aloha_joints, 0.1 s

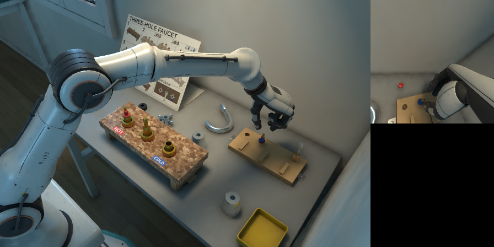R joints 20 34 73 -32 46 22, 769 -288 118, -1 1 -100, 74 -67 -2, 27, tips 21 43 177, 34 90 178, 9 90 178, -14 57 94, -30 55 85. Torso joints 392. Base. Camera 86 -519 777, 54 47 -70, 66 -76 -1
[0.349, 0.602, 1.282, -0.558, 0.807, 0.381, 0.19, 0.021, 0.043, 0.177, 0.034, 0.090, 0.178, 0.009, 0.090, 0.178, -0.014, 0.057, 0.094, -0.030, 0.055, 0.085, 0.392, 0.000, 0.000, 0.000]

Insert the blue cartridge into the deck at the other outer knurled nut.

[0.348, 0.618, 1.304, -0.576, 0.755, 0.438, 0.20, 0.022, 0.042, 0.177, 0.034, 0.090, 0.178, 0.009, 0.090, 0.178, -0.014, 0.057, 0.094, -0.030, 0.055, 0.085, 0.392, 0.000, 0.000, 0.000]
